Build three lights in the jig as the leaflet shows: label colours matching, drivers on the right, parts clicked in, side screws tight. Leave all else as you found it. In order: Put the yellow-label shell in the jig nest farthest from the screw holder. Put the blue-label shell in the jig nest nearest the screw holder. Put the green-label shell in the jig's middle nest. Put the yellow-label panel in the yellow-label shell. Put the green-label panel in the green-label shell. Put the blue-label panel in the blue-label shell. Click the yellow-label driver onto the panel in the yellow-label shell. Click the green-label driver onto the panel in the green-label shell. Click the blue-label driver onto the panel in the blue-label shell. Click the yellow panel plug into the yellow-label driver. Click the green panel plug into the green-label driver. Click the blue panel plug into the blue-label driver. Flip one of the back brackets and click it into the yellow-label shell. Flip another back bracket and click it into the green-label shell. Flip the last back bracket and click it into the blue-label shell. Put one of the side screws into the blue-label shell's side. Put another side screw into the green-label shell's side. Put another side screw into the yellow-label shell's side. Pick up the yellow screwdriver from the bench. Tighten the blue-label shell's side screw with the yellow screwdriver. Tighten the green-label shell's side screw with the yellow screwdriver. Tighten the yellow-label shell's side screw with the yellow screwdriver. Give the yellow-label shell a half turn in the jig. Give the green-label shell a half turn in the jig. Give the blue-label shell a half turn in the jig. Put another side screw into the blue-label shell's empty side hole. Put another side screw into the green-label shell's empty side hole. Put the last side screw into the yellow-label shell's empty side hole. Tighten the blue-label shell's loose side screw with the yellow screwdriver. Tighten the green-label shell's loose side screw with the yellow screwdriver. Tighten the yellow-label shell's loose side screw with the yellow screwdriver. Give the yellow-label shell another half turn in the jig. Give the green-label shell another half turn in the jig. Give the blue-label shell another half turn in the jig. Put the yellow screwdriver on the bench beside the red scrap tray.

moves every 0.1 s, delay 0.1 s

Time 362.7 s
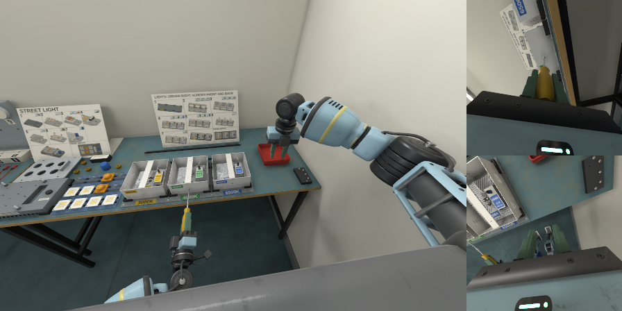C542 R547607375500600500600500498033e597559317 L455647331486500599448585493026e402618240 E492542

hold
hold
L499499504496500524500e497496509
L499500505493500549500e495494512
L499500505492501559500e496494512
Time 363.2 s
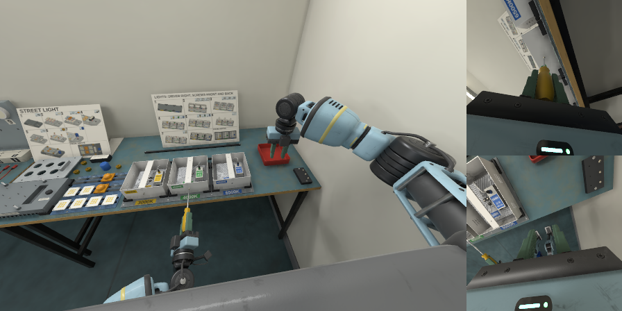C542 R547607375500600500600500498033e597559317 L455647331485500599429570489026e402618241 E492542

L499500505491501560500e496495512
L499499505491500560500e496494512
L499500505492500560500e497494512
L499500505491500560500e497494513
L499499505491500560500e497494513
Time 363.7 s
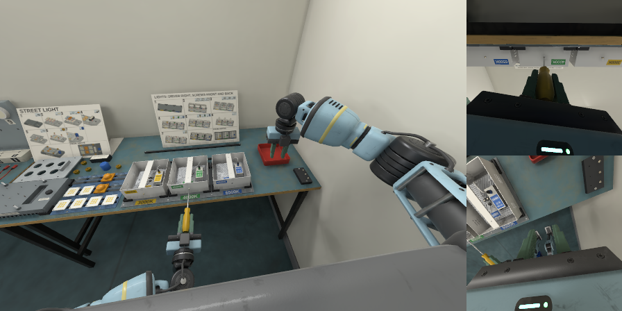C542 R547607375500600500600500498033e597559317 L455647331485500599407466486026e400615246 E492542

L499500505491500560500e498494513
L499500505491500560500e498493513
L499500505491500560500e499493514
L499500505491500560500e499493514
L499500505491500560500e499492514
